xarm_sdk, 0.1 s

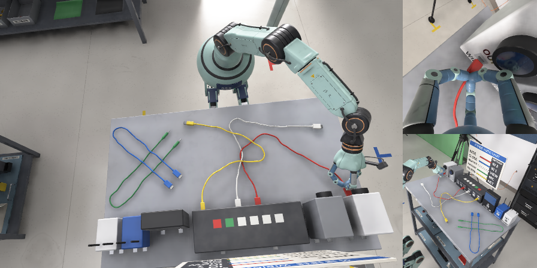R 714 303 35, 68 -2 -74, 25 -94 25, 1, tips 0 -9 133, 5 3 130, -8 6 134. Base. Camera 832 -162 948, -39 -2 -92, 10 99 -7
arm.set_servo_cartesian([713.6, 303.1, 34.9, 161.3, -38.9, 26.7])
arm.set_gripper_position(4)
arm.move_thumb(0.0, -9.2, 133.4)
arm.move_index(5.0, 2.8, 130.4)
arm.move_middle(-7.6, 6.4, 133.7)
base.move(0.0, 0.0, 0.0)

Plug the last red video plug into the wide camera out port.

arm.set_servo_cartesian([713.0, 302.7, 34.6, 161.3, -39.0, 26.6])
arm.set_gripper_position(0)
arm.move_thumb(0.0, 0.8, 126.4)
arm.move_index(-2.9, -2.2, 124.5)
arm.move_middle(4.4, -2.5, 123.8)
base.move(0.3, 0.0, 0.0)
